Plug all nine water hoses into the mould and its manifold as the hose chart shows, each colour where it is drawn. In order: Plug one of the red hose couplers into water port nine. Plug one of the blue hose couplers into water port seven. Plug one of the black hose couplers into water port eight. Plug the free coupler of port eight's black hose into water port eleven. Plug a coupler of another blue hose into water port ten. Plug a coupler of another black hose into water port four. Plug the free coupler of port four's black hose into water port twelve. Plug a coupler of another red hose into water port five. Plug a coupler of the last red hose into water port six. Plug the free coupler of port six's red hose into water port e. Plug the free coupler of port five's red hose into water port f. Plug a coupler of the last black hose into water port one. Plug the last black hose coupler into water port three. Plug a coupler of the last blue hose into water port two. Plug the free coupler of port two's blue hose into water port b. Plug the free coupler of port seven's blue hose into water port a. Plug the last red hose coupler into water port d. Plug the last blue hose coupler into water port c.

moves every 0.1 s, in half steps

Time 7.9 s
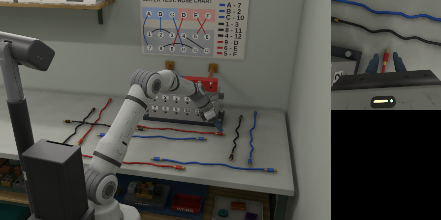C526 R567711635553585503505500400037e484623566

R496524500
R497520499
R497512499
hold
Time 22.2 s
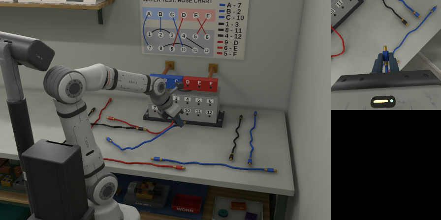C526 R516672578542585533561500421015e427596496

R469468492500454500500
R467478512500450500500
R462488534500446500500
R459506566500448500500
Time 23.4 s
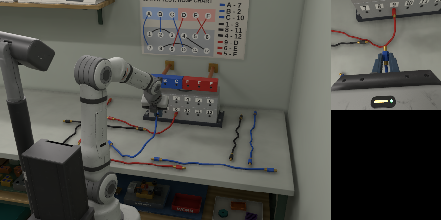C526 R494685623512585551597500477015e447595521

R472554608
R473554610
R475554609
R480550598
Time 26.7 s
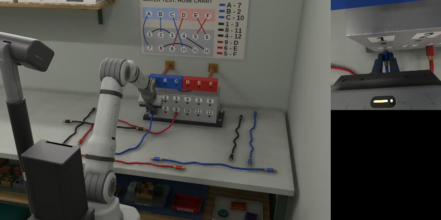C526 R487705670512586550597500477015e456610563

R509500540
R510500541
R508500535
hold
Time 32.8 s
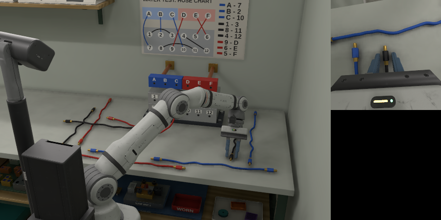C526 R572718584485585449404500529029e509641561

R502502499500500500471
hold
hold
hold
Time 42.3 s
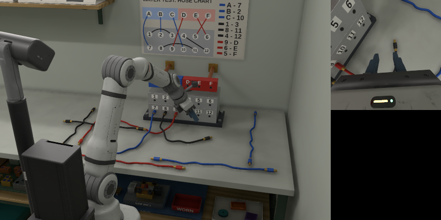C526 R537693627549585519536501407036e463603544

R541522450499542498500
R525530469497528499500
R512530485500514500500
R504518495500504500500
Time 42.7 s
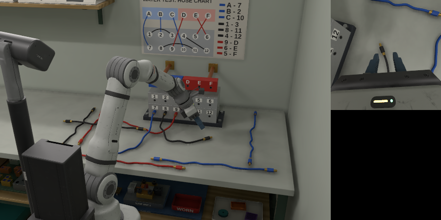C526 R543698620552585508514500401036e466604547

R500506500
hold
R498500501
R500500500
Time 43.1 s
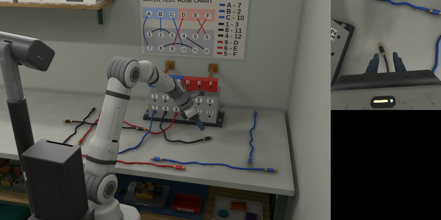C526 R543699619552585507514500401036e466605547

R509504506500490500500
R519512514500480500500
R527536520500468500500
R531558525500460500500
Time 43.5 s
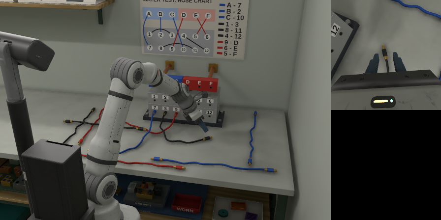C526 R547703622551585515528500404036e469606548

R525558520500468500500
R514542510500482500500
R502520503
hold
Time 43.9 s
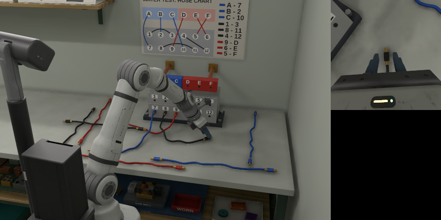C526 R550713625548585522543500410036e474609552

hold
hold
hold
R502508499500500500497
R502518499502500499496
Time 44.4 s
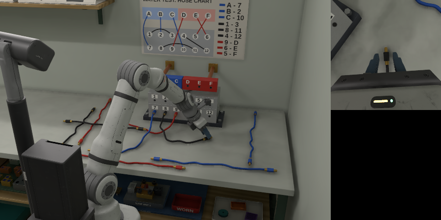C526 R550714625548585522543500410032e474610552

R502522499
R502520499500500500500
R502518499
R500512500
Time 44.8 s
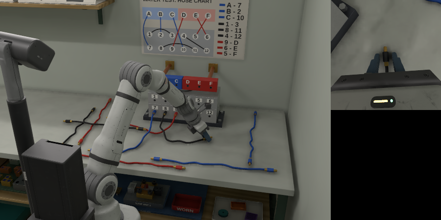C526 R550718625548585523543500410032e476611554

R499506498
R499504498500500500497
hold
R499504498498500501471
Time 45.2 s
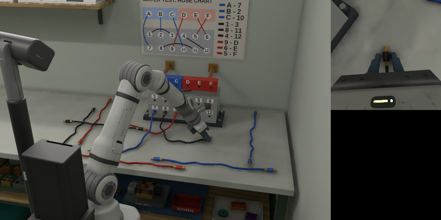C526 R550718625548585523543500410025e476611554

hold
R502504499
hold
hold
hold
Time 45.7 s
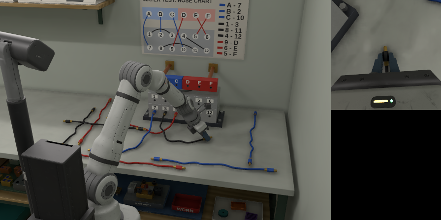C526 R550718625548585523543500410015e476611554

R490488492500496500500
R474470486500490500500
R448454474500482500500
R426454462498474501500
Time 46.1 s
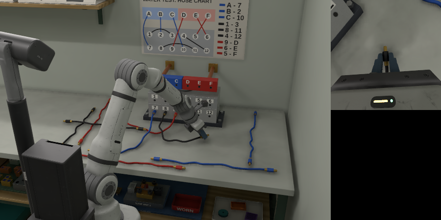C526 R544712622546585526550500413015e471606548

R411458455498470501500
R403462453501468502500
R399466453501466502500
R401468457498466501500
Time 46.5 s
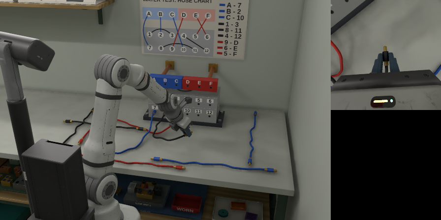C526 R524704612539585537569500427015e457598531

R417472482498466501500
R445480514501468502500
R496492553501472502500
R545500581500476500500
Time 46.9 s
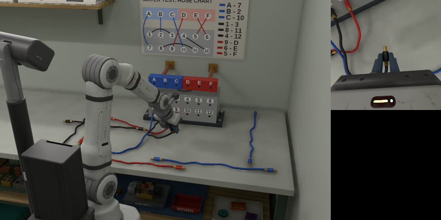C526 R513699614529585544583500445015e452596526

R568506592498474501500
R572508589500472500500
R571510588502472499500
R569512589502472499500
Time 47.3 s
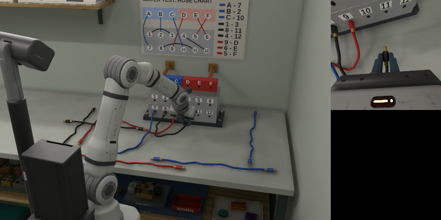C526 R529701633520585548593500462015e467603542

R560516583502476499500
R548516571502480499500
R530514554502488499500
R515512535
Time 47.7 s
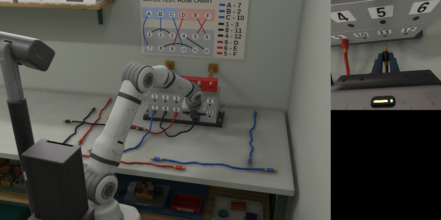C526 R540705649513585551597500476015e478613555

R506506517500498500500
hold
hold
hold
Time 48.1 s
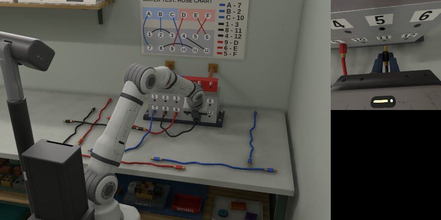C526 R540706651512585551597500477015e479614557

hold
hold
R501496509
R504494517
R504498517
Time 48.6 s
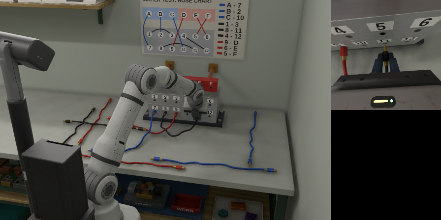C526 R541705653512585551597500477015e480615558

R504498514
R503498512
R503500512
R502500511
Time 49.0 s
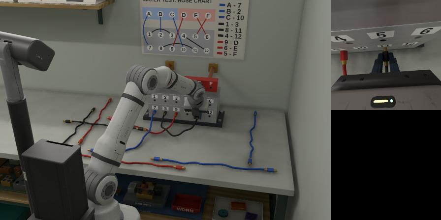C526 R541705655512585551597500477015e481617559

R503498512
R503500512
hold
hold
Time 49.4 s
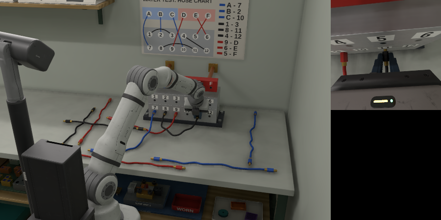C526 R542705656512585551597500477015e481617560

R503500515
R505500526
R506500532
R507500533
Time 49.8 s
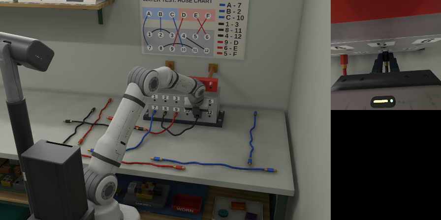C526 R542705658511586549597500477015e482619562

R506500532
R507500533
R507500533508502497500
R506500532
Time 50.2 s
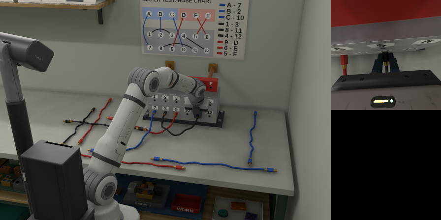C526 R542705658511587549597501477015e482620563

R504498521
R501498509508500497506
R501498502
R499498498
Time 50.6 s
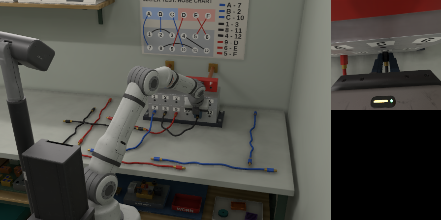C526 R542705658512586550597500477016e481618561

R498498497503500498500
hold
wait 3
R499498498500500500520
R500498500
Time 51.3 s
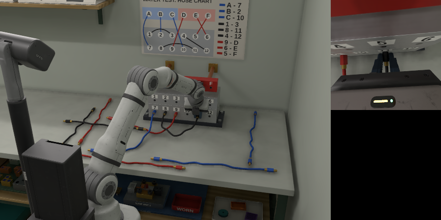C526 R542706658513585551597500477016e481618561

hold
R502496499
R504482483500508500500
R512466466500518500500
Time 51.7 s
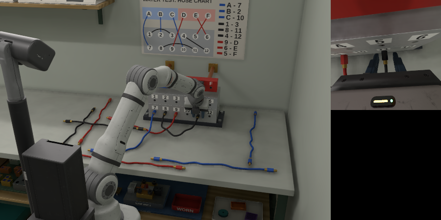C526 R543704657514585551597500474036e481617560

R525462451500532500500
R538468445500544500500
R544476446500552500500
R545482448500554500500
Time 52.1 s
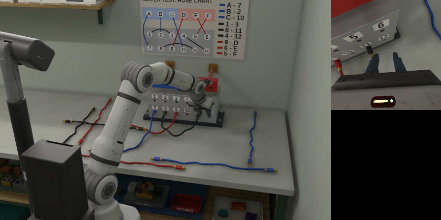C526 R549697646528585545585500447036e477611553

R546488449500552500500
R544490450500554500500
R545492448497556499500
R545492445497558499500
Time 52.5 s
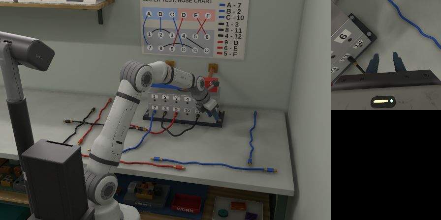C526 R560694633545585528553500415036e476610551

R545494445500560500500
R545496445500562500500
R543500444500562500500
R538502445499562498500
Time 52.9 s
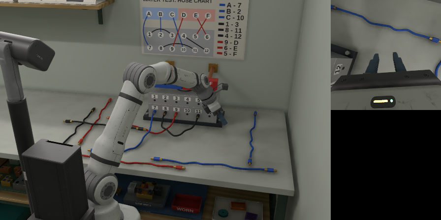C526 R569694622552585508516500401036e479612552

R535504444499562498500
R535508447500562500500
R533510448500562500500
R529510448500562500500
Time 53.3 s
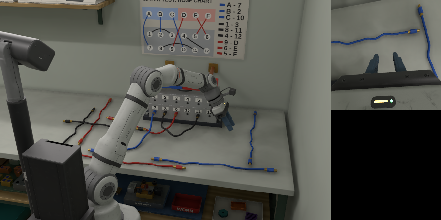C526 R576695610550585484469500405036e485617556

R524512449499562498500
R524512449499560498500
R524512452500560500500
R521512451500562500500
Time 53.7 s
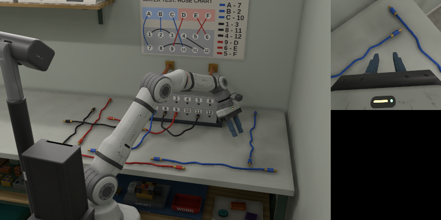C526 R582698598535585461426500433036e493624559

R521514451500562500500
R519514452500560500500
R519514452500560500500
R519514452499560498500
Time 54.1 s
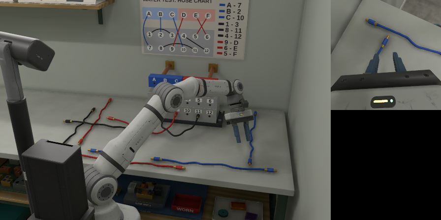C526 R585701588517585450405500468036e503634560

R520518454497560499500
R519522455498560501500
R516528459500554500500
R512532464500546500500
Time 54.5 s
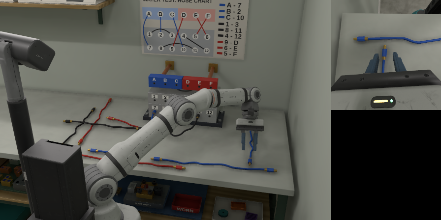C526 R589707578492585448401500516036e515647559

R508534476500530500500
R506532487500516500500
R501518494500508500500
hold
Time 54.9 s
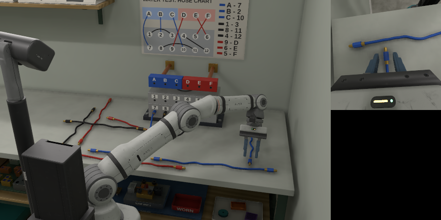C526 R590712575485585449404500528036e519653557

hold
hold
R502480506500494500505
R503460512500486500500
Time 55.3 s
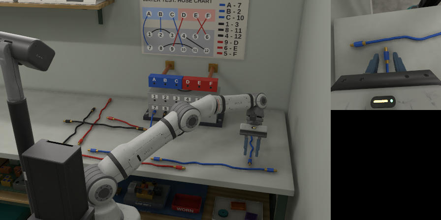C526 R591711575486585449403500526036e519653558

R505446530500472500500
R508440545500460500500
R510442553500456500500
R512450549500460500500
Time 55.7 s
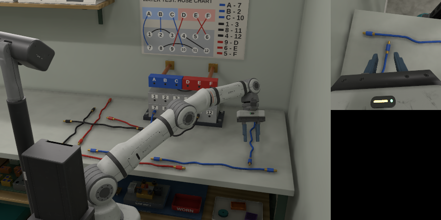C526 R593697585502585447400500496041e516653562

R511478536500472500500
R507502522500484500500
R504506509
hold
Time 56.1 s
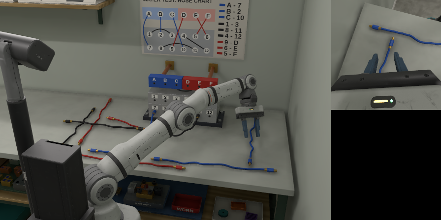C526 R594696590507585448401500486041e515656565

hold
hold
R497498488500508500495
R494500475500516500500
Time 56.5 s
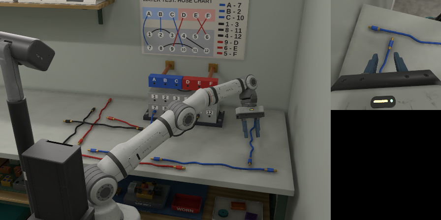C526 R594697588505585447401500490041e515656565

R490524459500530500500
R486550449500540500500
R488560448500542500500
R491552456500536500500
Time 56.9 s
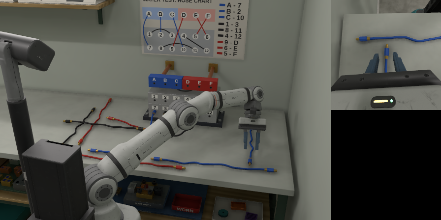C526 R591705579492585448401500514036e517652560

R495542474500524500500
R498534489500512500500
hold
R500504500
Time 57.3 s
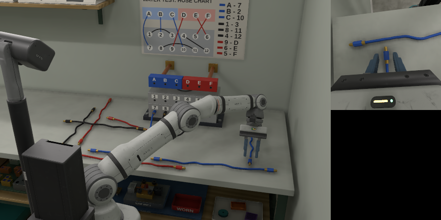C526 R591712575486585449403500526036e519653558

R500500500
hold
hold
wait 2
R500508500500500500497
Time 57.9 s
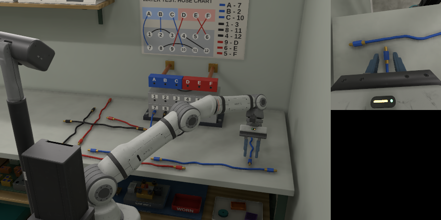C526 R591713575486585449403500526036e519653558

R499518498500500500496
R499522498
R499520498
R499518498
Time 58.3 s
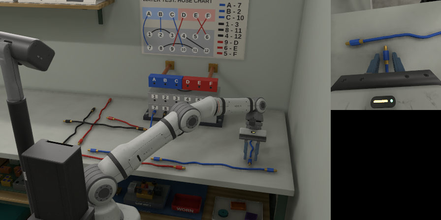C526 R590717575486585449403500526032e519654558

R500512500
hold
R500502500
R500502500500500500469
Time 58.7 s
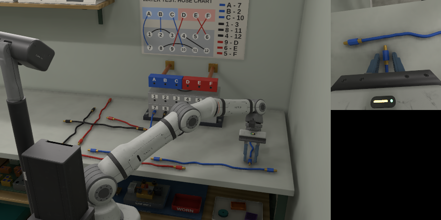C526 R590718575486585449403500526032e519654558

hold
hold
hold
hold
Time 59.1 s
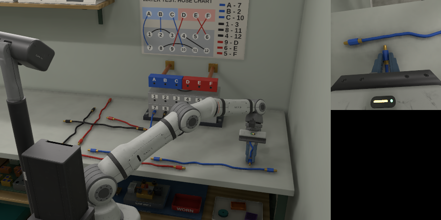C526 R590718575486585449403500526015e519654558

hold
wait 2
R503482486500496500500
R508464469500490500500
R516448440500478500500
